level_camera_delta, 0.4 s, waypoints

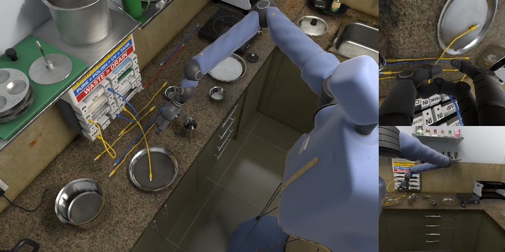R -148 1345 889, -53 83 -19, -30 -39 -87, 0, tips 0 -10 169, 15 29 178, -15 -26 119. Base. Camera 1502, 0 83 55, 100 0 0

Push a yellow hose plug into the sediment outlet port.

R501517443515453484500t500500499i500499501m500500500 B500500500
